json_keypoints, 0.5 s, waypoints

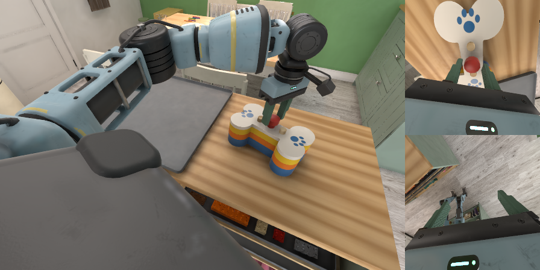R 383 -360 230, 1 0 -100, 0 -100 0, 110. L 574 203 126, 0 0 -100, -96 28 0, 45. Base. Head 46 46. Camera 156 58 464, 49 50 -72, 72 -70 0
{"right": {"points": [382.4, -360.1, 350.4, 383.2, -294.9, 230.5, 383.2, -424.9, 230.3]}, "left": {"points": [574.8, 203.2, 246.0, 543.2, 212.1, 126.0, 605.5, 193.6, 125.9]}, "base": [0.0, 0.0, 0.000], "head": [0.797, 0.801]}

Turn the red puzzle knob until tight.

{"right": {"points": [382.5, -360.1, 350.4, 383.3, -294.9, 230.5, 383.3, -424.9, 230.3]}, "left": {"points": [575.1, 203.2, 245.6, 551.2, 180.1, 125.8, 597.9, 225.3, 125.4]}}
